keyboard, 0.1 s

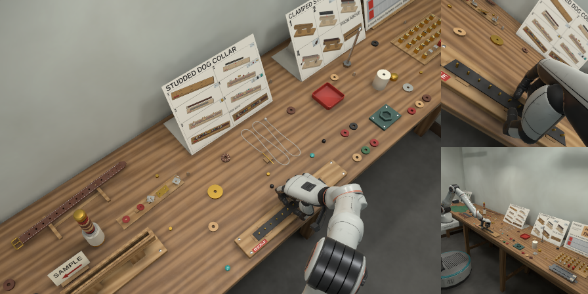R 244 1338 595, -7 100 1, -68 -6 73, 13, tips 24 42 155, 25 88 158, 9 64 89, -14 61 80, -31 59 72. Base. Camera 1361, 0 85 53, 100 0 0

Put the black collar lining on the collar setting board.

> z2 thumb -1 -1 0 index 0 2 0
